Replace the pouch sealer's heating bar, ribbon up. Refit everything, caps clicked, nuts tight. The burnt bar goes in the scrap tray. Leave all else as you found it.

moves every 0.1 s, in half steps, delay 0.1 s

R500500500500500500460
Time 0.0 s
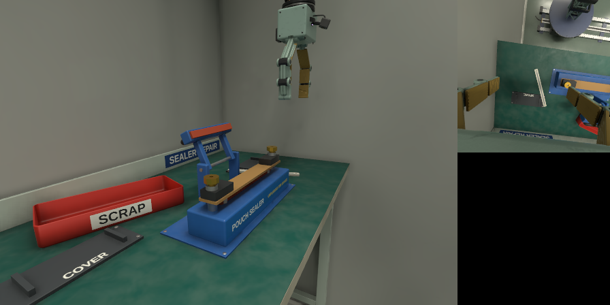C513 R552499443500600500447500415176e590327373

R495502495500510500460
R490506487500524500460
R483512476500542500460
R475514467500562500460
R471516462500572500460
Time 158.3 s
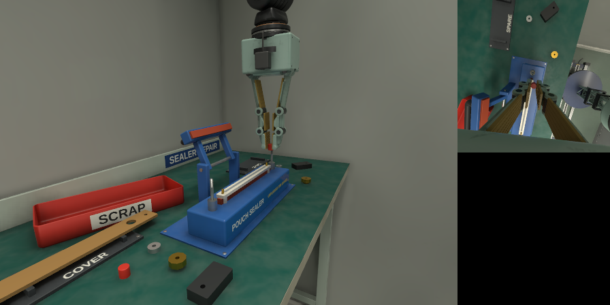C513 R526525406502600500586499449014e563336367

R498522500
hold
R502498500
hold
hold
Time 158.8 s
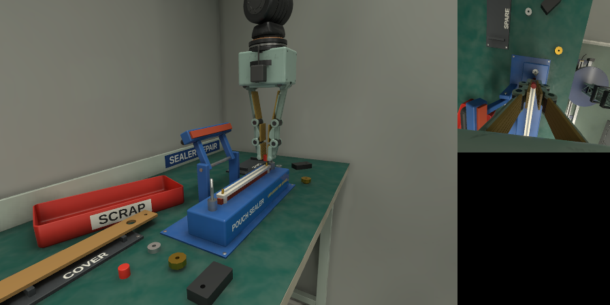C513 R525530406500600500585500447014e560339370

R500508500
R500516500
R500520500
R500518500
R500516500
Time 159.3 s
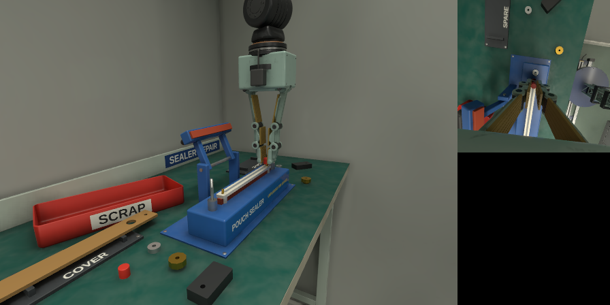C513 R525533406500600500585500447014e559341371

R500516500
R500522500
R500526500
R500528500500500500500
hold
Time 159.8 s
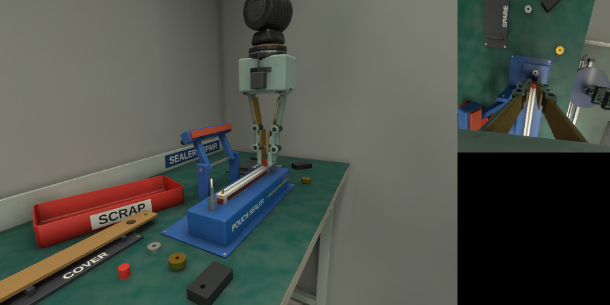C513 R525534406500600500585500447014e558342372

hold
hold
R500516500
R500510500
R500504500
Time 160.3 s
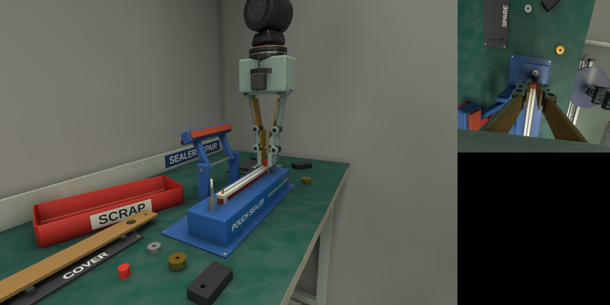C513 R525535406500600500585500447014e558342372

R500498500
hold
hold
hold
R500496500500500500517
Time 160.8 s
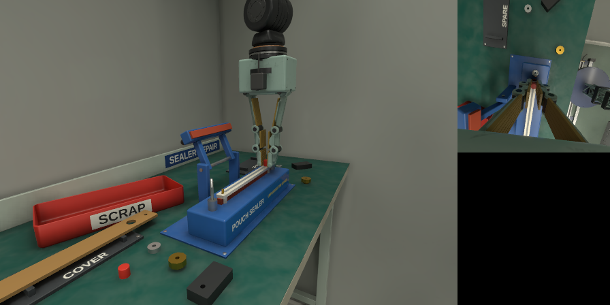C513 R525535406500600500585500447014e558342371

hold
hold
hold
hold
hold
